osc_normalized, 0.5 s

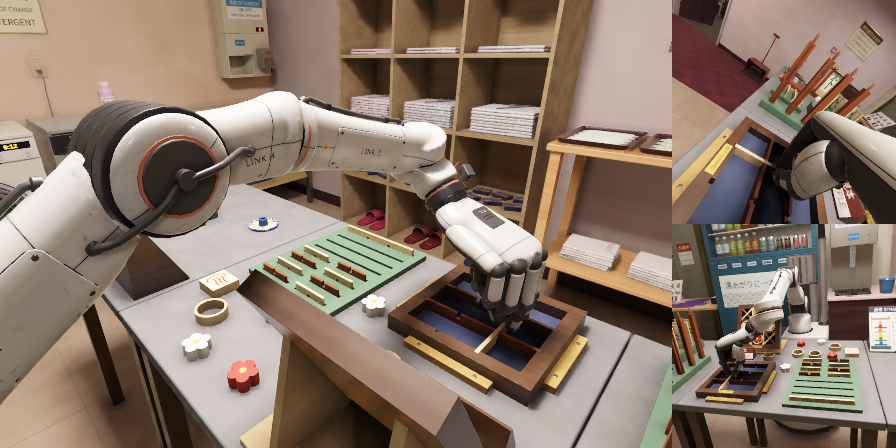R 768 -151 35, -1 -17 -99, -9 -98 17, 0, tips 21 56 176, 23 76 178, 9 64 89, -14 61 80, -32 59 72. Base. Camera 237 -324 416, 64 65 -40, 71 -71 -2

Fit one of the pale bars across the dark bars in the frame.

[-0.003, 0.000, 0.027, 0.000, 0.000, 0.000, 1.00, -0.025, -0.197, 0.082, -0.036, 0.202, 0.090, 0.000, 0.000, 0.000, 0.000, 0.000, 0.000, 0.000, 0.000, 0.000, 0.000, 0.000, 0.000]
